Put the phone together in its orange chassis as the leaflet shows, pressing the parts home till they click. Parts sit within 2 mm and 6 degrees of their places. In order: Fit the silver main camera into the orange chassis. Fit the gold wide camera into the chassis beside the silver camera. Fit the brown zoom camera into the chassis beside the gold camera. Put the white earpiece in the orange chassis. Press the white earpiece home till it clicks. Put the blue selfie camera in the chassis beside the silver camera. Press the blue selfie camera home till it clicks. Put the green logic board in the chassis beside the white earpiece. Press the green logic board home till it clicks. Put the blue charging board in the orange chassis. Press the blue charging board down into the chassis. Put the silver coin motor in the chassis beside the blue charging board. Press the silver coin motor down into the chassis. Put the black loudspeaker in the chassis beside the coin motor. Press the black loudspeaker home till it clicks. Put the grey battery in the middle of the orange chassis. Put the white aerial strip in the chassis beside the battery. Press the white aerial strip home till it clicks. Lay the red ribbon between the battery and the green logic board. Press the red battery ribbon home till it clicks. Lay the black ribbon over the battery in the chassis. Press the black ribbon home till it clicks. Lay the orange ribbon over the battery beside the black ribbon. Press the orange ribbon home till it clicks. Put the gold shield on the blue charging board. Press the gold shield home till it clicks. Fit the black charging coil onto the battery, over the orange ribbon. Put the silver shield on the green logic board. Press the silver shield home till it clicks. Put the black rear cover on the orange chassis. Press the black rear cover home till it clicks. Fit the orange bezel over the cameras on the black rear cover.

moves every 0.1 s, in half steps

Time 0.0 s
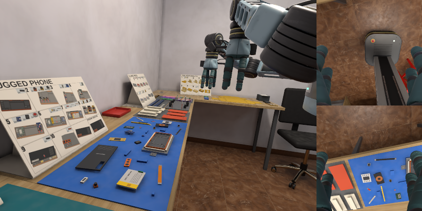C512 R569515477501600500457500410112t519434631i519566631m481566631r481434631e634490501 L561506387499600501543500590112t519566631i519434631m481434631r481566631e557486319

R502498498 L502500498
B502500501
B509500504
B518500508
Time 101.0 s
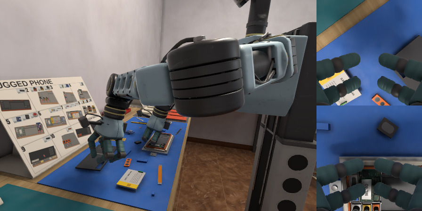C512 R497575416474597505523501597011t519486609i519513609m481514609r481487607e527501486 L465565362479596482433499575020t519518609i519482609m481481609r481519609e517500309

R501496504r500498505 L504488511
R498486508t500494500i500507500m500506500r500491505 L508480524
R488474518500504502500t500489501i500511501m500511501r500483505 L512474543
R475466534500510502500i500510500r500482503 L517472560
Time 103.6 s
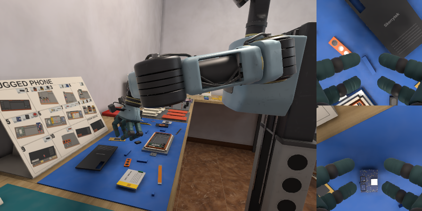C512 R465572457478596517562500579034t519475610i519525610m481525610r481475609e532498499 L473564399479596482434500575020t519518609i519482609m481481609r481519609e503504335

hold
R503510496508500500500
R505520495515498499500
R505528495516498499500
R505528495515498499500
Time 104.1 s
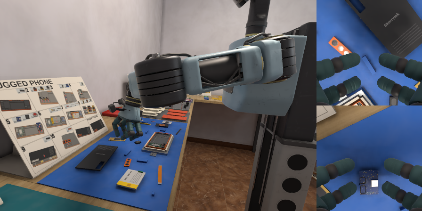C512 R465574456479595522561496579034t519475610i519525610m481525610r481475609e531499496 L473564399479596482434500575020t519518609i519482609m481481609r481519609e503504335

R503524496
R504518499t500505500i500495500m500495500r500506500
Rt500504500i500497500m500498500r500503500
R504504501t500503498i500495497m500495497r500505497
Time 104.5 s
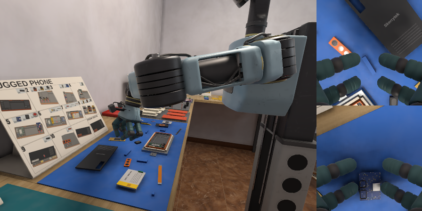C512 R465578456479594525561492579028t519479610i519522610m481522610r481478609e530501494 L473564399479596482434500575020t519518609i519482609m481481609r481519609e503504335

R504500499t500506500i500494500m500494500r500505500
Rt500505500i500495500m500497500r500503500
Ri500496501m500501501r500499501
Rt500504500i500495500
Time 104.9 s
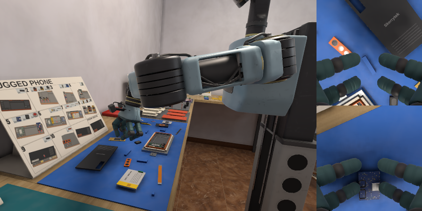C512 R466578456479594525561493579017t519484609i519517609m481521610r481480610e530501494 L473564399479596482434500575020t519518609i519482609m481481609r481519609e503504335

Rt500502498i500497498m500495497r500505497
R502498500t500503497i500494496m500490495r500509495
R502492500t500504496i500493494m500487493r500512493
R502486500t500502498i500496497m500491495r500508496
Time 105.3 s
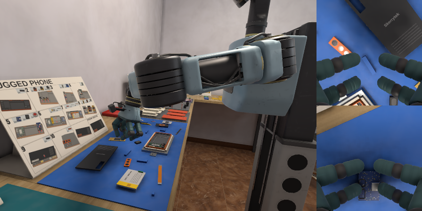C512 R466577455479594525561493579008t519487607i519512606m481517608r481483607e530501494 L473564399479596482434500575020t519518609i519482609m481481609r481519609e503504335

R502478502t500501500i500500499m500495498r500505498
R502470500t500499501i500501501m500495497
R502466500m500494497r500506497
R502466498t500500499i500499500m500493496r500507496
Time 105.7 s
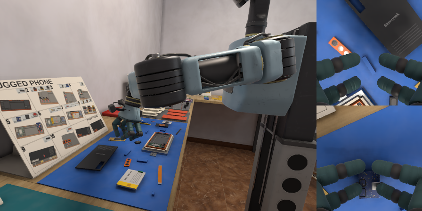C512 R466574456479594525561493579007t519488606i519511605m481517608r481483608e530499495 L473564399479596482434500575020t519518609i519482609m481481609r481519609e503504335

R502474500t500501499i500498499
Rt500502499m500492495r500508495
hold
hold
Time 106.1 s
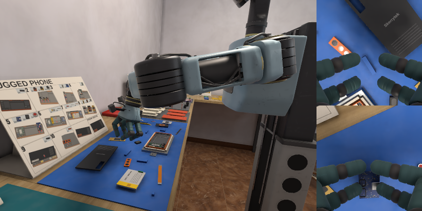C512 R465571456479594525561493579003t519490605i519509604m481517608r481483608e530497495 L473564399479596482434500575020t519518609i519482609m481481609r481519609e503504335

hold
R520488494498494500500
R541478488498488500500
R569472479496478499500
R595476473496470499500
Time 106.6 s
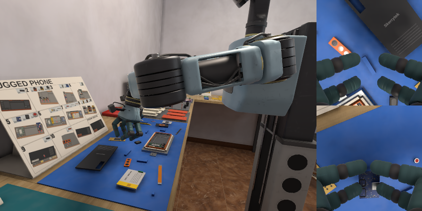C512 R469569454478595524558493581003t519490605i519509604m481517608r481483608e531496499 L473564399479596482434500575020t519518609i519482609m481481609r481519609e503504335

R614484467494466497500e527478552
R626496461495462495500
R623506463495464495500
R615516465495464493500
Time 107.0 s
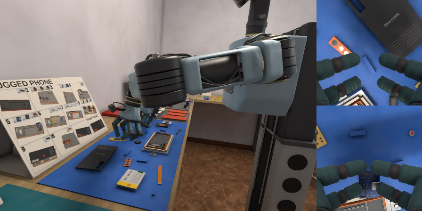C512 R488567448474595516540495592003t519490605i519509604m481517608r481483608e535493507 L473564399479596482434500575020t519518609i519482609m481481609r481519609e503504335

R597526472495470493500
R578530476495474495500
R552524484
hold
